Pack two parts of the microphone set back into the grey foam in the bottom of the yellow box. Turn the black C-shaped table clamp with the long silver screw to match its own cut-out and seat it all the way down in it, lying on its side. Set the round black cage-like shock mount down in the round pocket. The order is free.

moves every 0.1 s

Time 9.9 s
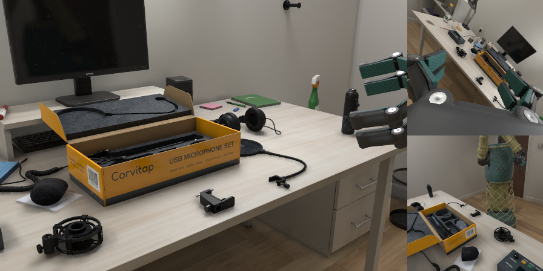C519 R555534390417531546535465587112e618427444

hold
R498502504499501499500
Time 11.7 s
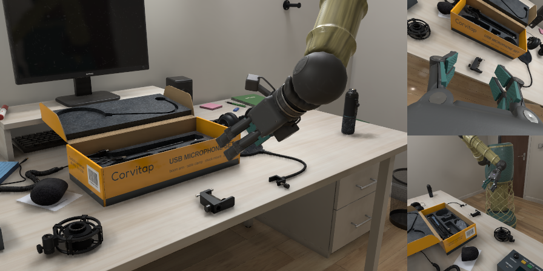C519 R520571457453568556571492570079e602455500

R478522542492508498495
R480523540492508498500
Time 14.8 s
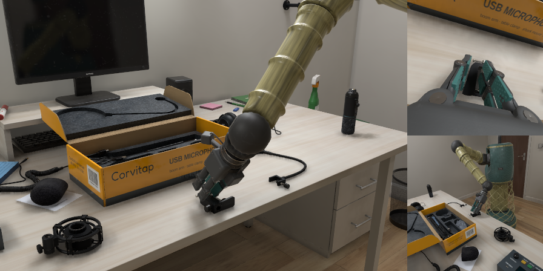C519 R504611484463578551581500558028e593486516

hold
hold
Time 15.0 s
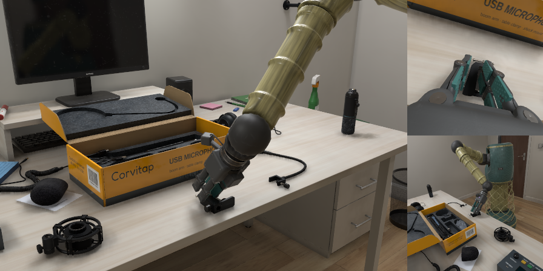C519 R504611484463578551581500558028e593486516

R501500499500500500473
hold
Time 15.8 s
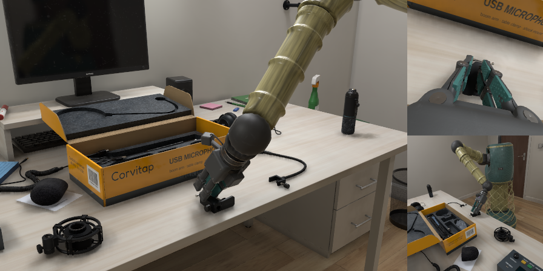C519 R504610485463578551581500558021e593486516

R500469499
R501459499
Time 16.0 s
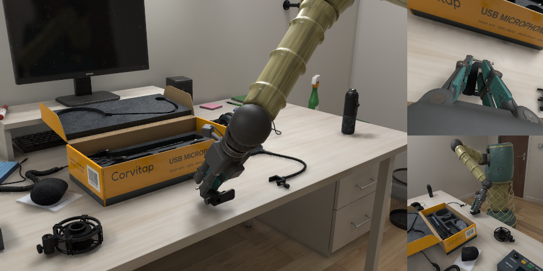C519 R504606485463578551581500558021e595482517

R501453499
R499451502
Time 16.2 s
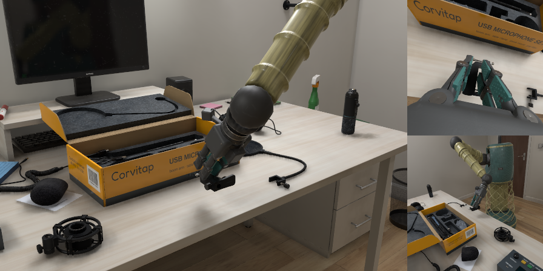C519 R504594484463578551581500558021e599476518

R494454509501500499500
R489459518502500499500
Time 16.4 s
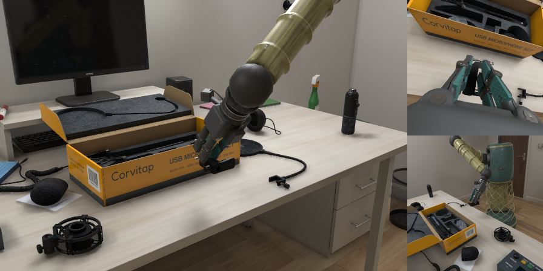C519 R503583486463578551581500558021e602471520

R482472530503499500500
R478486539504499500500
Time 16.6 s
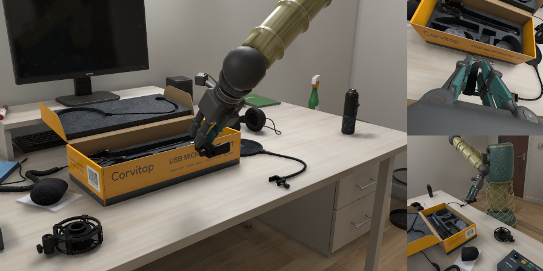C519 R501577490464577552581499559021e605469522

R475495542504499500500
R474498543505499500500
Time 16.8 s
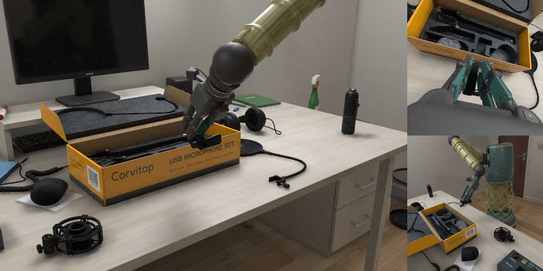C519 R494576502464575555581496559021e605471523

R475499542505499500500
R475500542504499500500
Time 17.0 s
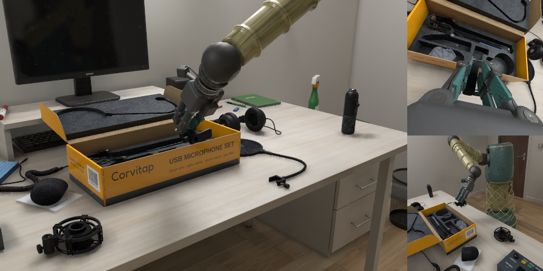C519 R489575511463574557580494559021e604473524

R475500543504499500500
R476502541504499500500
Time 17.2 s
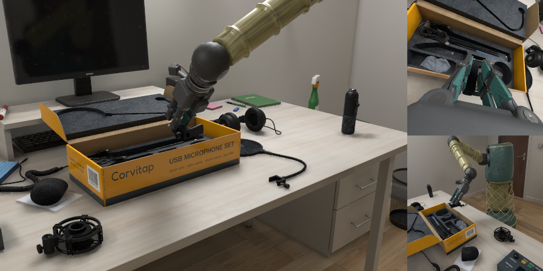C519 R483575521463572559580492560021e604476525

R481510531504499500500
R487518520
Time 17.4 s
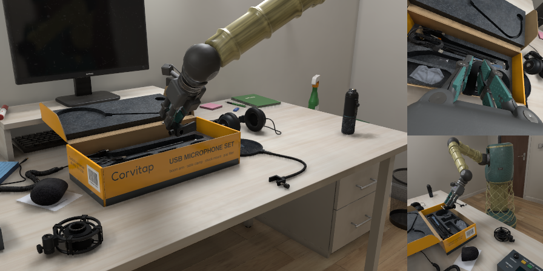C519 R479577529463571560579490560021e602479525

R494524509
R498526502
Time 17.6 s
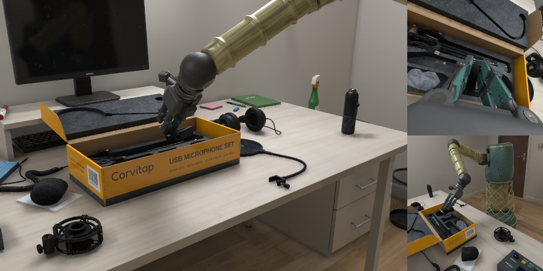C519 R477583531463570561579490560021e600483525

R501523499
R501517499
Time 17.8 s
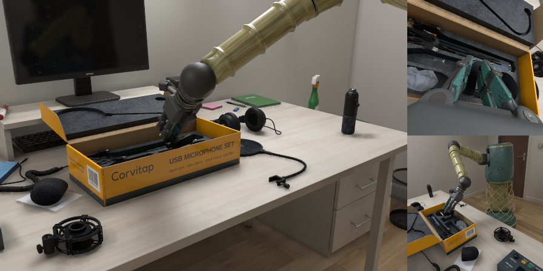C519 R477588531463570561579490560021e598486525

R501508499
hold
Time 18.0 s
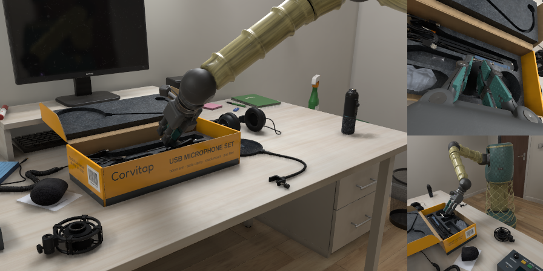C519 R477591531463570561579490560021e598487524

hold
hold
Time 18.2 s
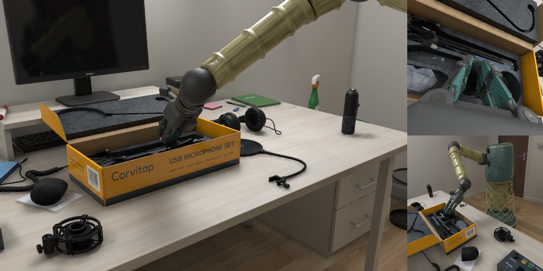C519 R477590531463570561579490560021e598487525

R500506496501501500500
R500512495501502500500
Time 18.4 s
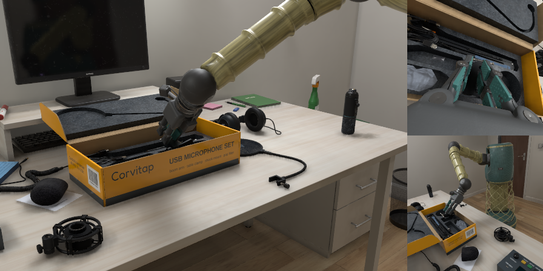C519 R477591531463570561580490560021e597488524

R499512496500502500500
R500508498
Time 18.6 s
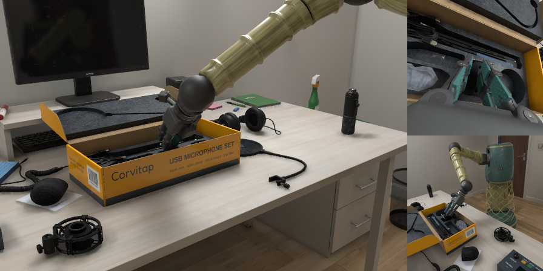C519 R477595530464570562581489558021e596490523

R501505499
R501504499
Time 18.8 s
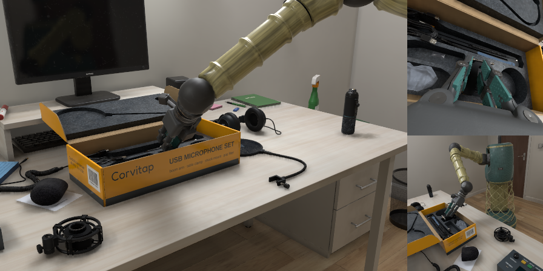C519 R477596530464570562581490558021e595490523

R500503499499500501500
R500503500496500501500
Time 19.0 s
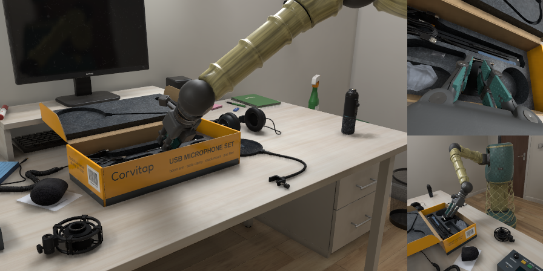C519 R477597530464570561581491558021e595491523

R501505502491500502500
R502508504487501503500
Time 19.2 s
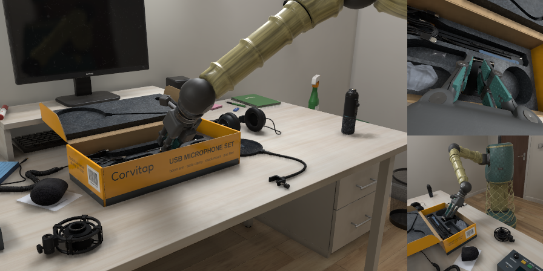C519 R477598530463574557581495558021e597492526

R502509504490500503500
R501507502495500501510
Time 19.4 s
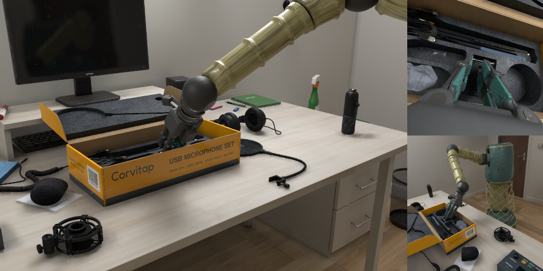C519 R477600531462577551581502558021e599493530

R500503499499500500506
R500500498
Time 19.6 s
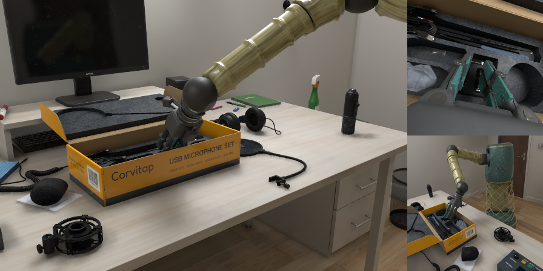C519 R477601531462578550581503558030e599494530

hold
hold
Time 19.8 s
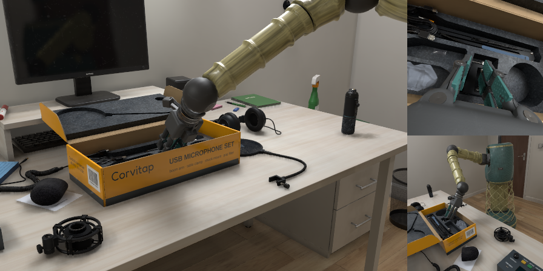C519 R477601531461578550581503558028e599494530

hold
hold
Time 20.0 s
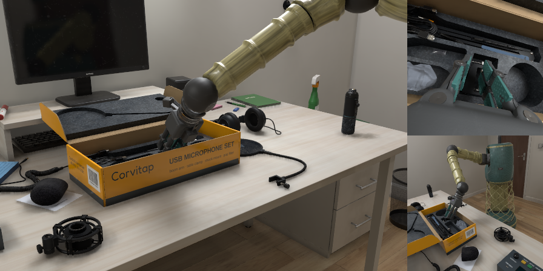C519 R477601531462578550581503558028e599494530

R498491496
R496482491
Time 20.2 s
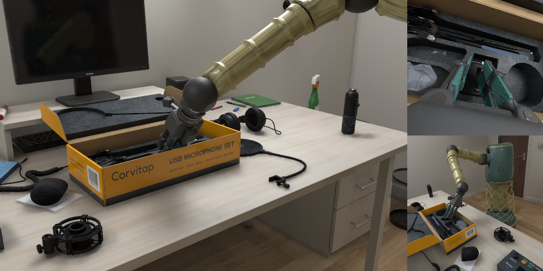C519 R477600531462578550581503558028e599493530

R494471484500499500500
R491466477500498500510
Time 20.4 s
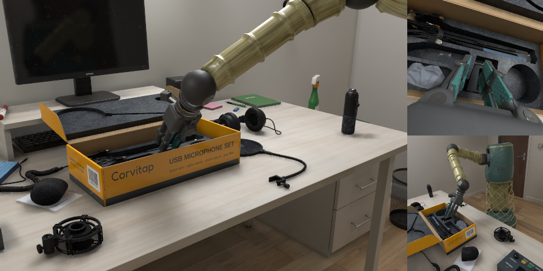C519 R476595528461578550581503559028e600491529

R486471467500498500500
R481482458501497500520
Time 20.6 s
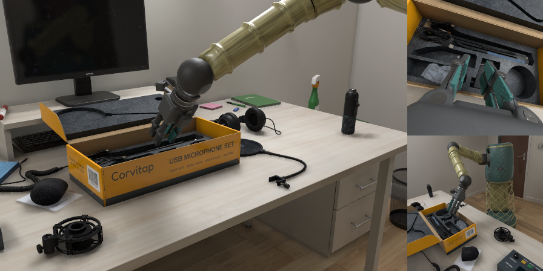C519 R473587521460578549580503560037e598488525

R478492452501496500500
R478498451501496500511
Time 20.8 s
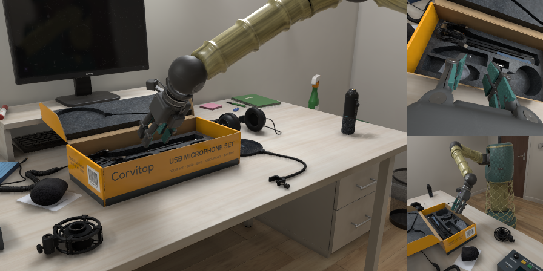C519 R468586511459577548578502563048e594488519

R479499451501496500500
R479499451500496500507
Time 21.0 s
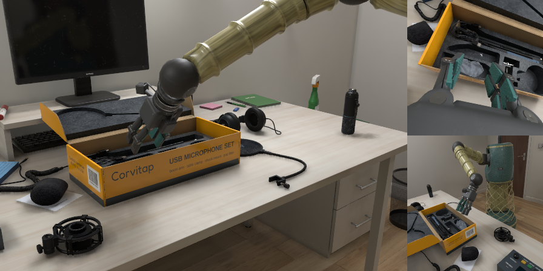C519 R463586500458577548576502565057e589489512

R478500450500496500500
R478500451501496500500
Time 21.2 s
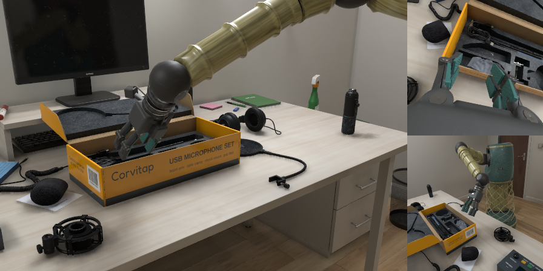C519 R458586489457577546574502567063e585491504

R478499451501496500500
R479499451501495500500
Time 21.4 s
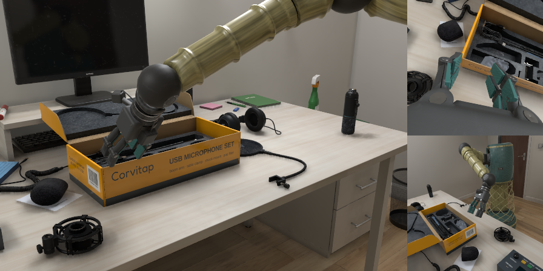C519 R453586479456577546572501569063e581494496

R478499451500495501500
R478500450500496501500
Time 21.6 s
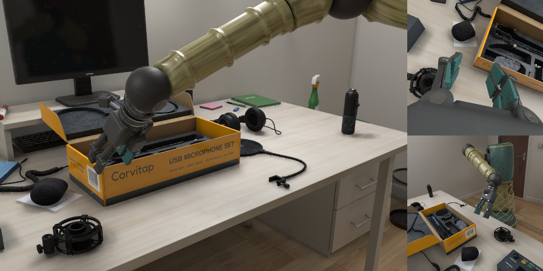C519 R448586468454577544570501572063e578497488

R478500451501496501500
R480502452501496500500
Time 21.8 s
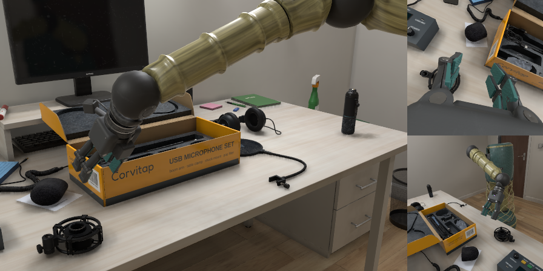C519 R443586457453577543568500574063e575501479

R483509460501497500500
R486516469500497501500
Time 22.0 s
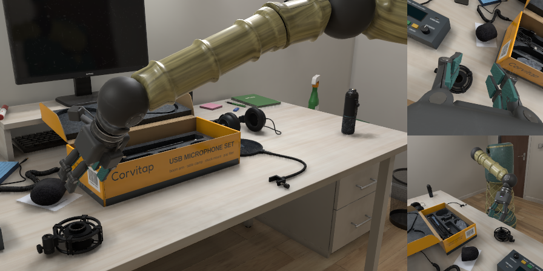C519 R439587448452577542566500575063e572506470

R490517479500498501500
R494512487
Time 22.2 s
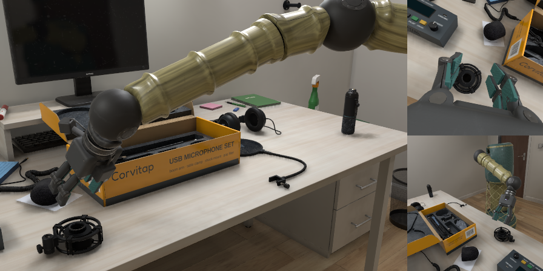C519 R437591443451577542565500576063e571511465

R498506493
hold
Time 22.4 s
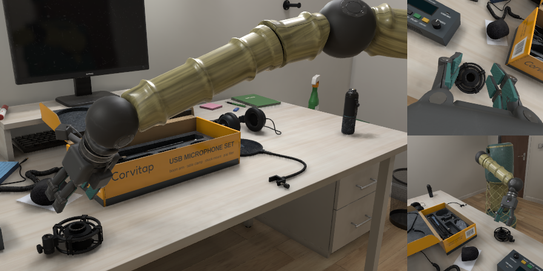C519 R436593441451577542565500576063e570513462

R500500501
hold
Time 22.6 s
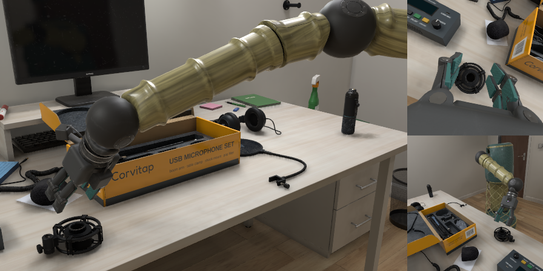C519 R436593441451577542565500576063e570513463

R500501500500500500494
R500506500
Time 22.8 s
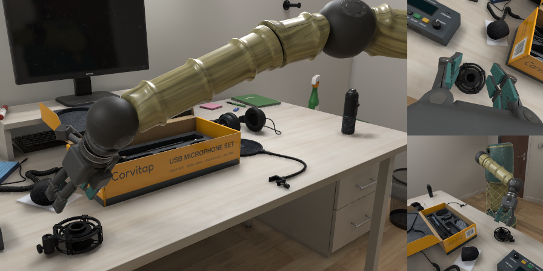C519 R436593441451577542565500576059e570513462

R499513502500500500488
R498520503
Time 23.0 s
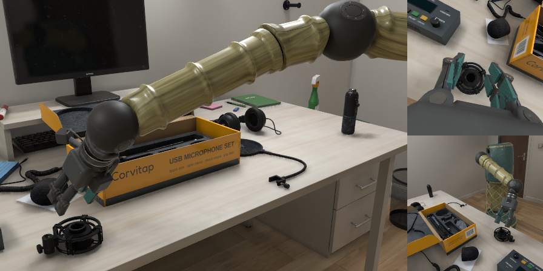C519 R436596441451577542565500576048e570515462

R498522503500499500497
R499519502
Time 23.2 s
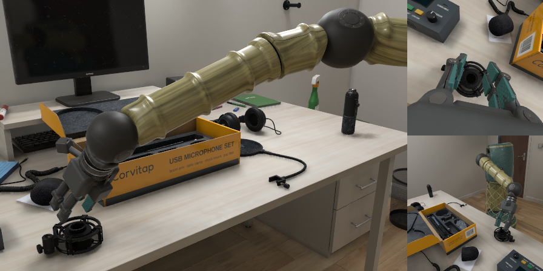C519 R435601442451577541564500577046e570519462

R500515501
R500511499
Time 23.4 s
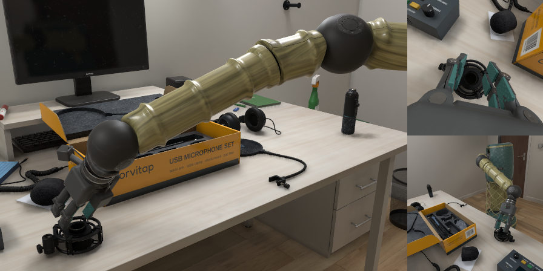C519 R435604442451577541564500577045e570521461

R500510499
R500507500
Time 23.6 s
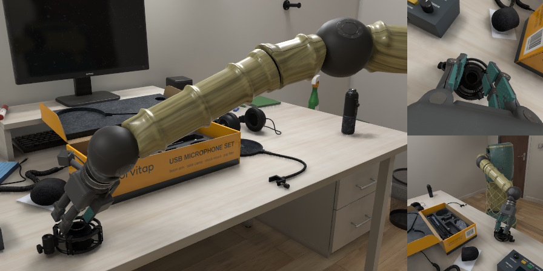C519 R435607442451577541564500577045e570523461

hold
hold
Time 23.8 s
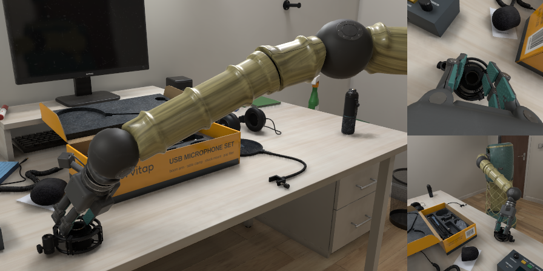C519 R435607442451577541564500577045e570523461

R500501500500500500460
R500501500500500500460
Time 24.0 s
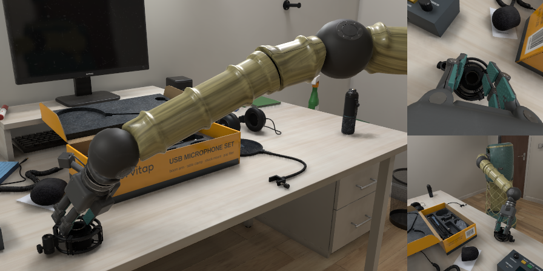C519 R435607442451577541564500577045e570523461

R500501500500500500490
R500501500500500500466
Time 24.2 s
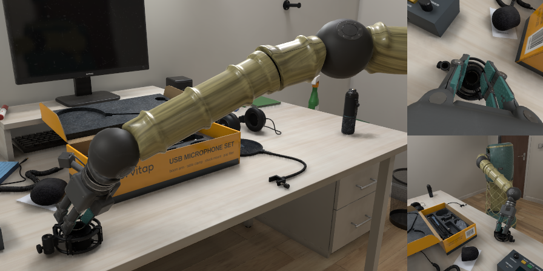C519 R435607442451577541564500577035e570523461

R500501500
hold
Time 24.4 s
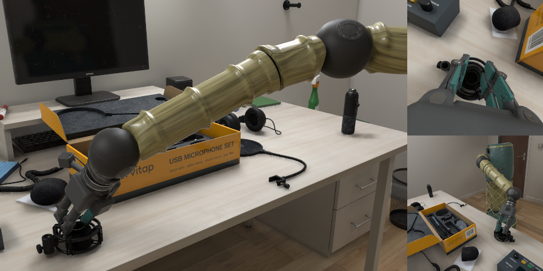C519 R435607442451577541564500577035e570523461

hold
hold
R500492500
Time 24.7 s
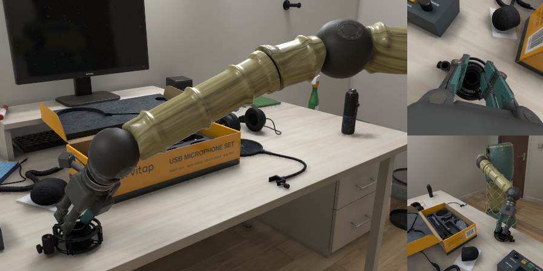C519 R435607442451577541564500577035e570523461

R500481500
R500465500
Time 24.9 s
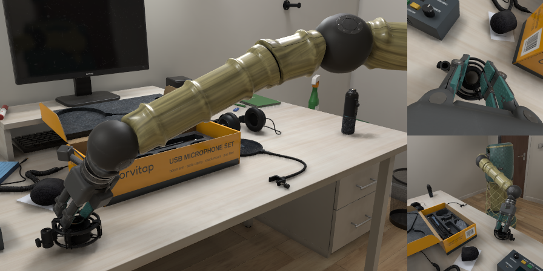C519 R435602442451577541564500577034e570520462

R501454500
R503448504
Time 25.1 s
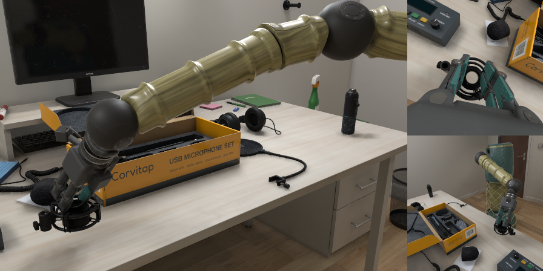C519 R435591442450577541564500577034e570514463

R507449510
R514458523500501500500e510459528
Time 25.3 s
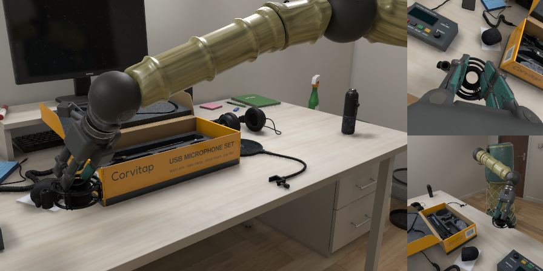C519 R437581445450576541564500577034e572506467

R520469535
R524483543
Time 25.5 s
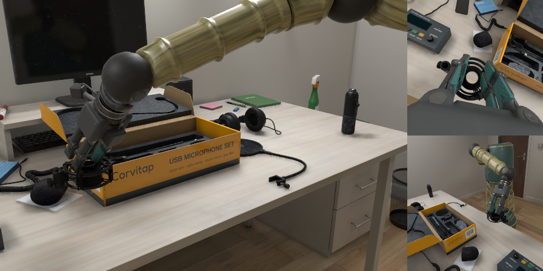C519 R442575454450576542565500576034e575497475

R527494546
R528500547500501499500
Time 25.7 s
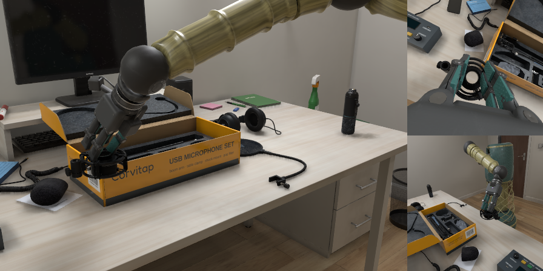C519 R448574464450576542565500576034e579491486

R527500547
R528500547
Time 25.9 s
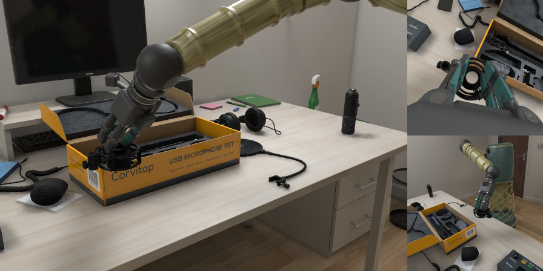C519 R454574474451576542565500576034e583487496

R528500548499501500500
R528501548499502500500
